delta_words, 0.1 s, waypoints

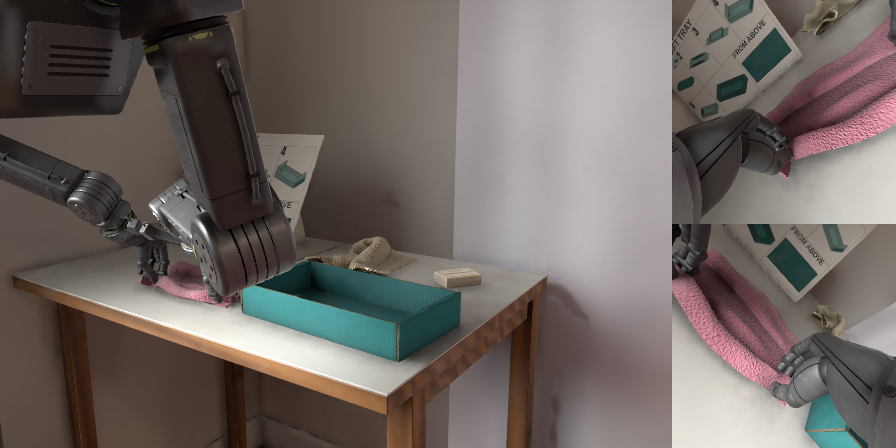R -200 329 995, 2 100 4, 48 -4 88, 15, tips 13 28 103, 18 55 104, 4 56 104, -11 58 102, -23 60 92. L -348 327 1094, 2 100 4, -45 5 -89, 0, tips 15 -40 101, 18 -52 106, 4 -51 106, -10 -44 103, -23 -45 92. Base. Camera 1082, 0 20 98, 100 1 0

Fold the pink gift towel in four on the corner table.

R down 4 near 1 tipaway 0 open 20t499485502i500506501m500505502r500501500l500500500 L down 1 away 1 tipaway 0 open 1t505468475i499527486m500515493r500500500l500500500 B500501500
